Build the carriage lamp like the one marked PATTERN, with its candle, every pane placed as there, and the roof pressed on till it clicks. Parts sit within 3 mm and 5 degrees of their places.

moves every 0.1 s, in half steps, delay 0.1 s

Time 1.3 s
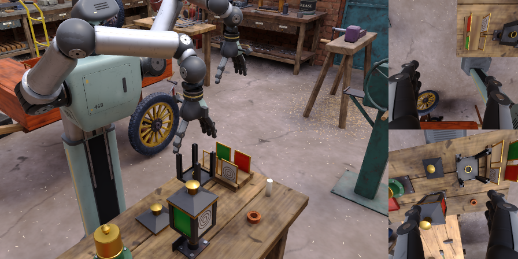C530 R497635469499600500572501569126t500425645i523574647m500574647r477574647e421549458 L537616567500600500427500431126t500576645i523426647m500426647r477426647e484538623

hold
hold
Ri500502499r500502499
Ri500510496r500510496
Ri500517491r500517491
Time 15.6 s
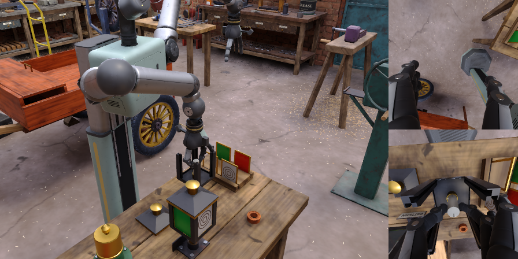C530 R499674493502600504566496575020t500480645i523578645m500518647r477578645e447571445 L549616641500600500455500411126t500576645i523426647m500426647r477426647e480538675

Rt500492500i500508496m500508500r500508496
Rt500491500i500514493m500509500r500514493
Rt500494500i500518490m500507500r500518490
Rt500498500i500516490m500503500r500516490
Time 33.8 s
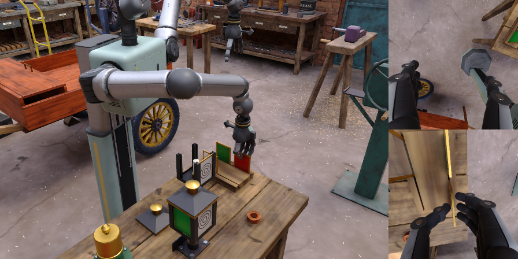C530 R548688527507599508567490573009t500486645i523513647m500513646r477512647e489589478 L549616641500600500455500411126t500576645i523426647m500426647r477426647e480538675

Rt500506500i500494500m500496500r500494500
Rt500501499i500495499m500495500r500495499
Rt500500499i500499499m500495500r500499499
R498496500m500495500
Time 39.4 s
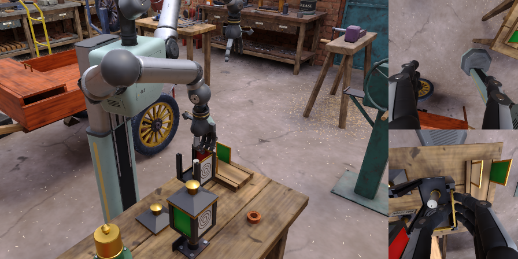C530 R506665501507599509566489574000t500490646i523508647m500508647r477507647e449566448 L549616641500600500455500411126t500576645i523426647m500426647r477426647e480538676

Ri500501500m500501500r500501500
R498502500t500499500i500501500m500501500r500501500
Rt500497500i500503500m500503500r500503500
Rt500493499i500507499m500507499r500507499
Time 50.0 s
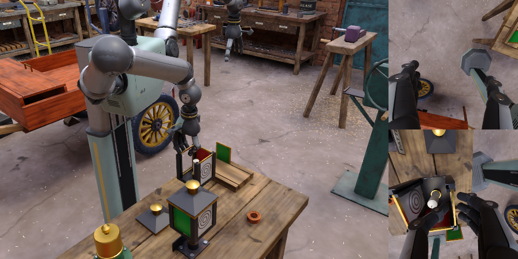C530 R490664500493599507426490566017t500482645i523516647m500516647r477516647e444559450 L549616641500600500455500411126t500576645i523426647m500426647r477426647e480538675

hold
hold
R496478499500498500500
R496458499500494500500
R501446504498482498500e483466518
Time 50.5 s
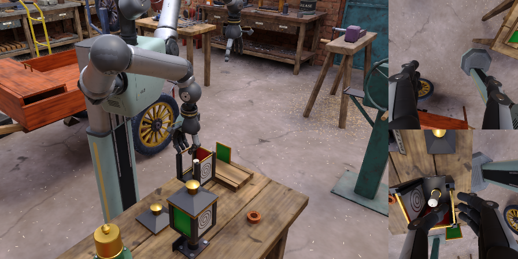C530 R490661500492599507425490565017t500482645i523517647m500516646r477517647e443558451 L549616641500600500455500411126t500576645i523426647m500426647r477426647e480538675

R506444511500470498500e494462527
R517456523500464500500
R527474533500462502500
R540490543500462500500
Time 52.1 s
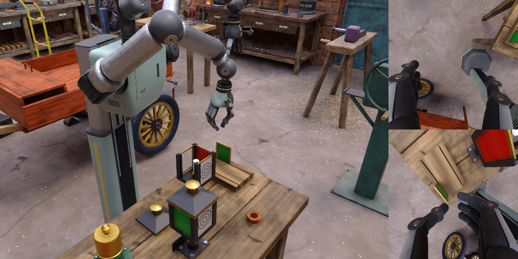C530 R524659538490599496407489465017t500482645i523517647m500516646r477517647e477551494 L549616641500600500455500411126t500576645i523426647m500426647r477426647e480538675

R522544526500464498500
R516552517500464498500
R510558512500464500500
R505554507500468500500
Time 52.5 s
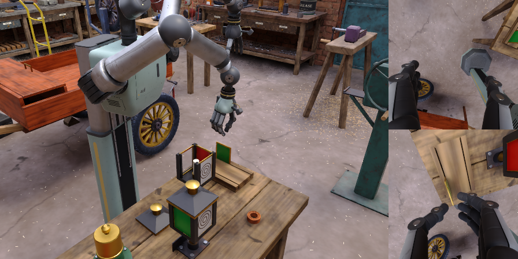C530 R529670543492599494420490441017t500482645i523517647m500517646r477517647e483556504 L549616641500600500455500411126t500576645i523426647m500426647r477426647e480538675

R501546504500474498500e521532509
R498532500500482498500e517530497
R496518499e513524494
R496508497500498500500e509518493
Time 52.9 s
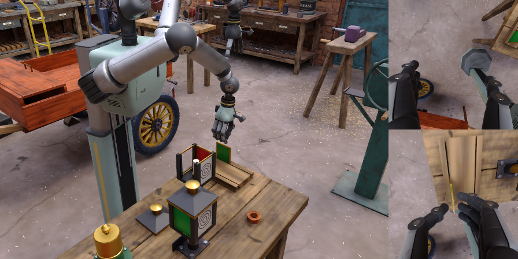C530 R530679544493599493432490428017t500482645i523517647m500517646r477517647e487562506 L549616641500600500455500411126t500576645i523426647m500426647r477426647e480538675

R498504500e507516493
R498502500e505510497
Re502504500
hold
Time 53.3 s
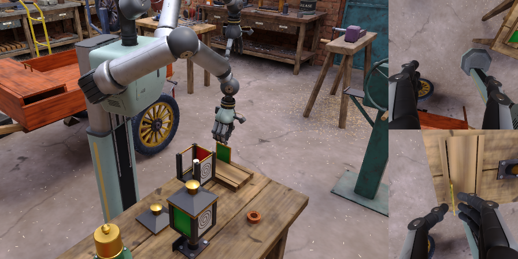C530 R530680544493599493432490428017t500482645i523517647m500517646r477517647e489565505 L549616641500600500455500411126t500576645i523426647m500426647r477426647e480538675

hold
R494512497
R495524495498498498500
R497532495e515532494
R496532497500500500500t500503500i500498500m500499500r500498500e518542487
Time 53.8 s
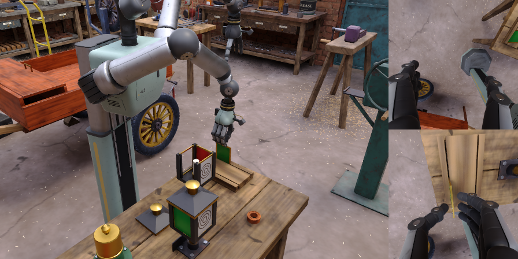C530 R530683544493599492432490427017t500482645i523517647m500517646r477517647e490566505 L549616641500600500455500411126t500576645i523426647m500426647r477426647e480538675

R498524498t500506500i500495500m500495500r500495500
R498514498r500495500
R496506499t500506500i500495500m500495500r500495500
Rt500506500i500495500m500495500r500495500
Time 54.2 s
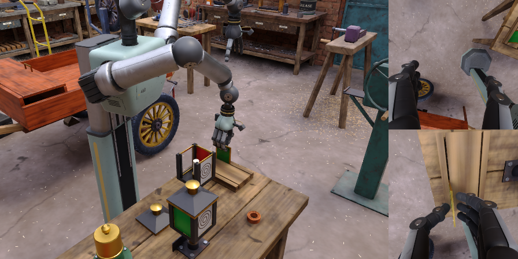C530 R530688543493599492432489427010t500485645i523513647m500513647r477513647e492572503 L549616641500600500455500411126t500576645i523426647m500426647r477426647e480538676

Rt500506500i500495500m500495500r500495500
Rt500506500i500495500m500495500r500495500
Rt500501500i500494500m500495500r500494500
Rt500505498i500498499m500498499r500498499
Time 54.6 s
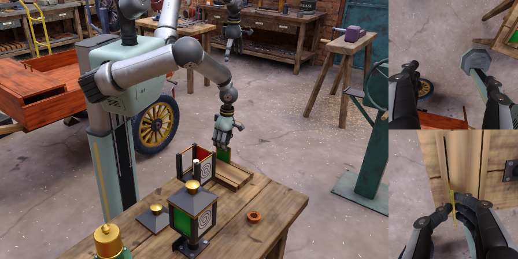C530 R530688543493599492432489427001t500490646i523509647m500509647r477509647e492573503 L549616641500600500455500411126t500576645i523426647m500426647r477426647e480538676

R498496500t500511494i500496497m500496497r500495497
R498480500t500517491i500494496m500494496r500494496
R498458500t500518491i500492496m500493497r500492496
R496434497t500516492
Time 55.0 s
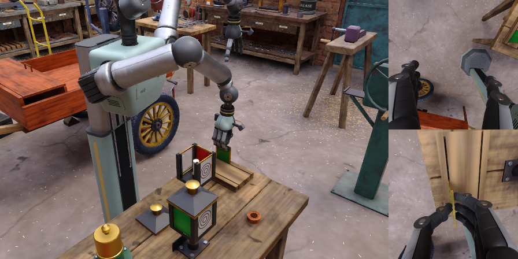C530 R530687544493599492432489427000t500491645i523508646m500508646r477508647e492572503 L549616641500600500455500411126t500576645i523426647m500426647r477426647e480538676

R492416497m500492497
R489402492
R486394486
R480394474
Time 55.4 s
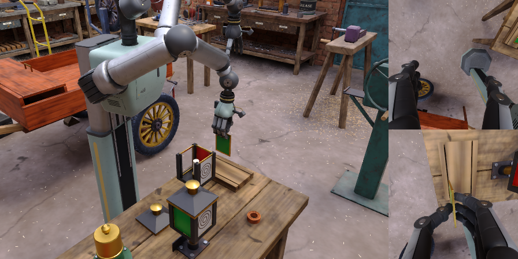C530 R529670543493599492432490427000t500492645i523508646m500508646r477508646e486561500 L549616641500600500455500411126t500576645i523426647m500426647r477426647e480538676

R472400461500498502500
R462410447
R454420436e434448459
R448436423498500500500
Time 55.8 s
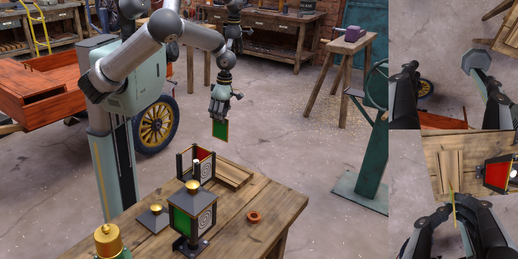C530 R524649535493599492433489427000t500492645i523508646m500508646r477508646e474548493 L549616641500600500455500411126t500576645i523426647m500426647r477426647e480538676

R443450416
R439460413
R441466414498498502500
R439472411
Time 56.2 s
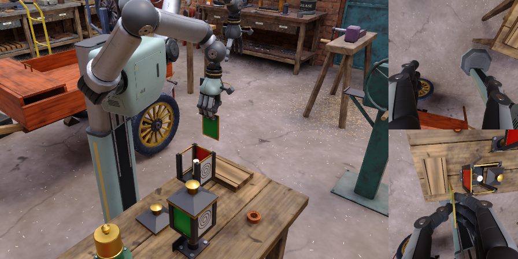C530 R512637517494599491433489427000t500492645i523508646m500508646r477508646e458541480 L549616641500600500455500411126t500576645i523426647m500426647r477426647e480538675

R438478409e423492449
R438486409e423498451
R440490409e426504454
R448498423498500502500e441508462
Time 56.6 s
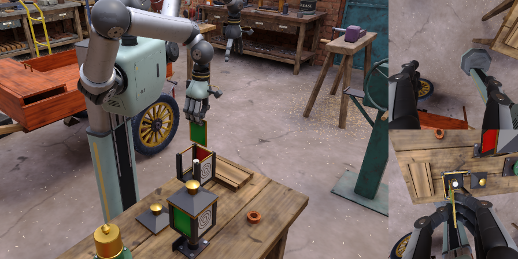C530 R500632497493599491433488426000t500492645i523508646m500508646r477508646e440539467 L549616641500600499455500411126t500576645i523426647m500426647r477426647e480538675

R459506441e460510473
R478512470
R491512491
R498508500
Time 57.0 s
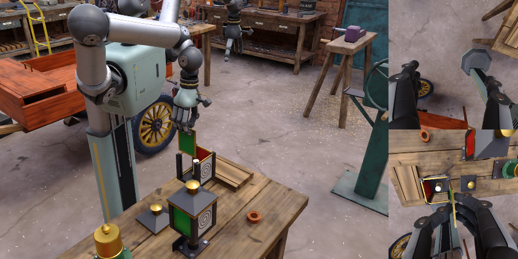C530 R491633485493599490433488426000t500492645i523508646m500508646r477508646e430541460 L548616641500600500455500411126t500576645i523426647m500426647r477426647e480538675

R500504502
R498502500
hold
R496500499
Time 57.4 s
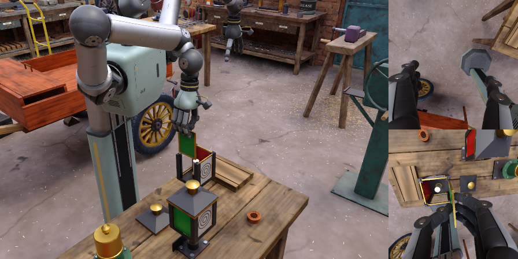C530 R491635484492599490434487426000t500492645i523508646m500508646r477508646e431542460 L549616641500600500455500411126t500576645i523426647m500426647r477426647e480538675

hold
hold
hold
R498502502
R498508502
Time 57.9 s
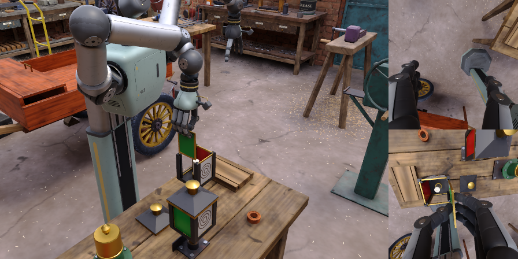C530 R491635484492599490433487426000t500492645i523508646m500508646r477508646e431542460 L549616641500600500455500411126t500576645i523426647m500426647r477426647e480538675

R498510500
R498510500
R498508500
R498504500
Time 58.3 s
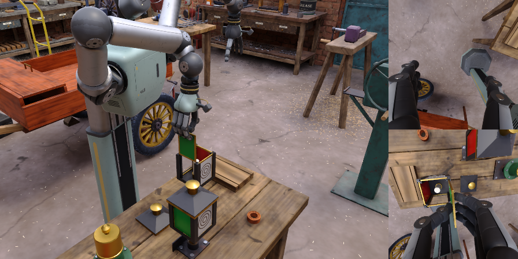C530 R491638485492599490434487426000t500492645i523508646m500508646r477508646e432543459 L549616641500600500455500411126t500576645i523426647m500426647r477426647e480538675

R496504499
R496504499
R496506499
R498506500
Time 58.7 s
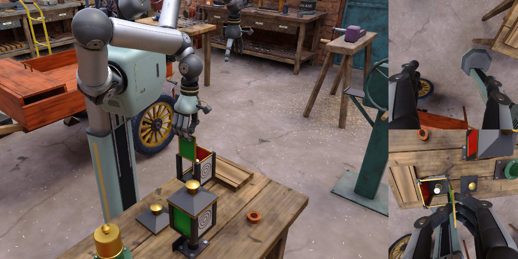C530 R491639485492599490434487426000t500492645i523508646m500508646r477508646e432543459 L549616641500600500455500411126t500576645i523426647m500426647r477426647e480538675

R498504500
hold
hold
hold
R498508500
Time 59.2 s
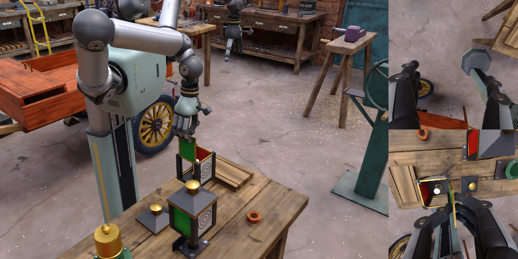C530 R491640485492599490434487426000t500492645i523508646m500508646r477508646e433544459 L549616641500600500455500411126t500576645i523426647m500426647r477426647e480538675

R498520500
R498530500
R498536500
R498548500
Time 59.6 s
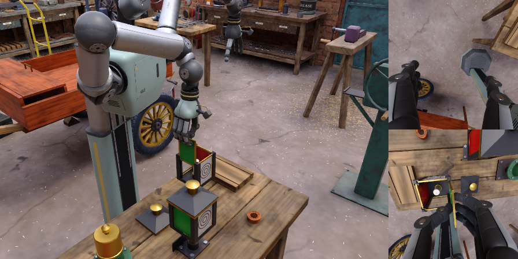C530 R491644485492599490433487426000t500492645i523508646m500508646r477508646e435546457 L549616641500600500455500411126t500576645i523426647m500426647r477426647e480538675

R496556497e526520492
R496560497
R498558500e531536483
R498548500e528546476
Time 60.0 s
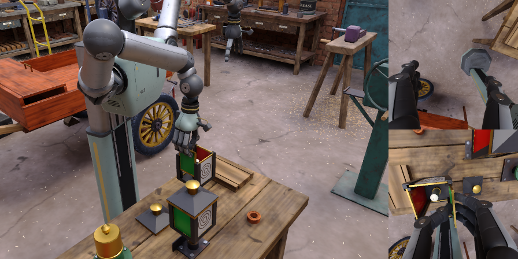C530 R491656484492599490434487426000t500492645i523508646m500508646r477508646e440550455 L549616641500600500455500411126t500576645i523426647m500426647r477426647e480538675

R498538498t500511495i500494498m500494498r500493498
R498524498t500504498i500498499m500498499r500498499
R496512499t500499500i500501500m500501500r500501500
R498506500
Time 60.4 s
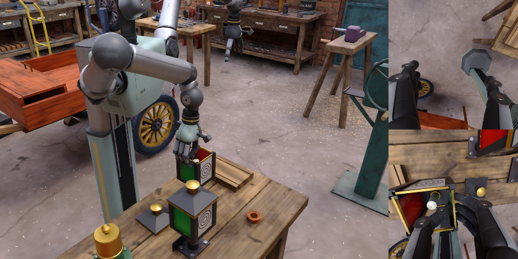C530 R491665484492599490434487426000t500491645i523508647m500508646r477508647e445557452 L549616641500600500455500411126t500576645i523426647m500426647r477426647e480538676

R498504500500498500500i500501500m500501500r500501500
Rt500499500i500501500m500501500r500501500
Rt500497500i500503500m500503500r500503500
Rt500492500i500507500m500507500r500506500
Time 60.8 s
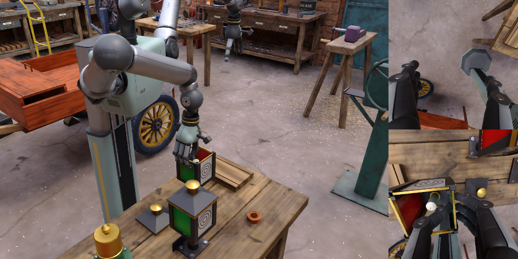C530 R491666484492599490434487426002t500490645i523510647m500510647r477510647e445558451 L549616641500600500455500411126t500576645i523426647m500426647r477426647e480538675

Rt500490499i500507500m500507500r500507500
Rt500493500i500505500m500505500
hold
R498496500t500499500
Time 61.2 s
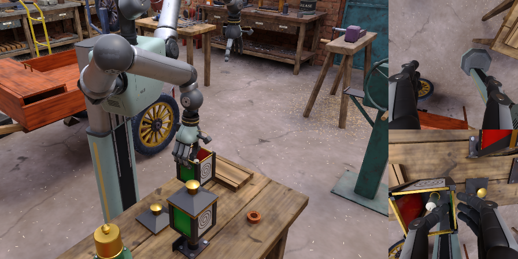C530 R491666484492599490434487426016t500482645i523516647m500516647r477516647e445558451 L549616641500600500455500411126t500576645i523426647m500426647r477426647e480538675

R498480500t500497500i500504500m500504500r500504500
R496458499t500493500i500507500m500507500r500507500
R478444488502502498500t500490500i500510500m500510500r500510500
R458446473502504498500t500488500i500511500m500511500r500511500
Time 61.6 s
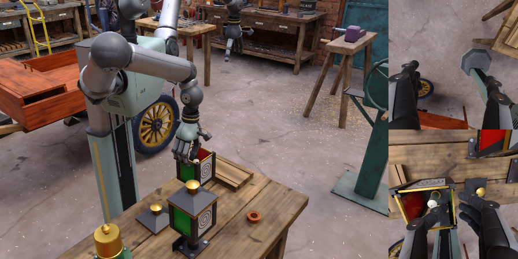C530 R491662484492599490434487426023t500479645i523519647m500519647r477520647e443556452 L549616641500600500455500411126t500576645i523426647m500426647r477426647e480538675

R440486460502504498500t500488500i500512500m500512500r500512500
R431540452504502499500t500489500i500510500m500510500r500510500
R433574451504502499500i500507500m500507500e442554454
R438586456e454560460
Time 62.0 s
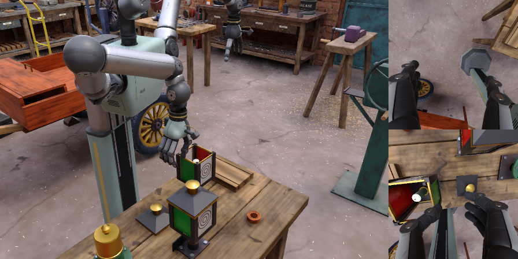C530 R480659477494600492432490427048t500467645i523532647m500532647r477532647e427559444 L548616641500600499455500411126t500576645i523426647m500426647r477426647e480538676

R444588461500502498500e456582457
R445590465e456592459
R452584470500502498500e459586467
R459576475e463582476
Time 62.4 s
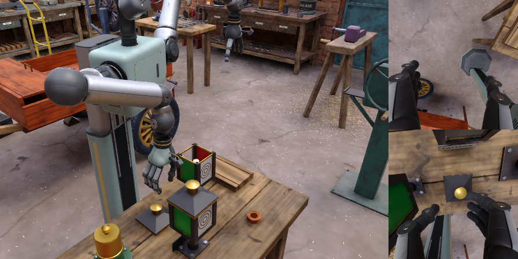C530 R468678468495600494431492428055t500463645i523535647m500535647r477535647e416576435 L549616641500600500455500411126t500576645i523426647m500426647r477426647e480538675

R476554484500502500500e476560484
R489534494e489536490
R498516500
R500508502
